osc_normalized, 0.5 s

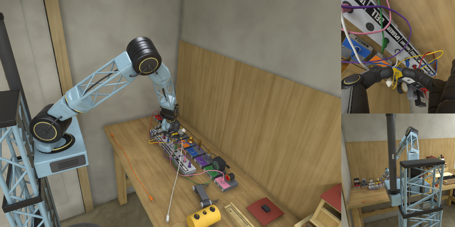R 728 112 122, 24 27 -93, -73 69 2, 18, tips 0 -23 158, 30 124 157, 0 18 160, -30 124 158. Base. Camera 112 -981 973, 42 77 -47, 89 -46 5

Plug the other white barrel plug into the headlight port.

[-0.160, -0.301, 0.390, -0.122, 0.042, 0.010, 0.79, 0.000, 0.012, -0.003, 0.000, 0.000, 0.000, 0.000, 0.000, 0.000, 0.000, 0.006, -0.009, 0.000, 0.000, 0.000]
